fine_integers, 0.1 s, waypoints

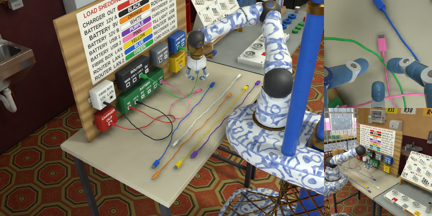R 475 -88 119, 20 -31 -93, -45 81 -37, 28, tips 0 -22 147, 19 11 146, -19 11 147. Base. Camera -273 1089 975, 52 -61 -60, -80 -60 -8
47479,-8779,11873,-7531,28817,-5444,2822,0,-2216,14652,1915,1071,14644,-1911,1136,14667,0,0,0

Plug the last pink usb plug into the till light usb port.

44432,-11169,10112,-2425,30811,-3991,2894,0,-2212,14620,1982,1125,14657,-1951,1088,14678,12,4,-4
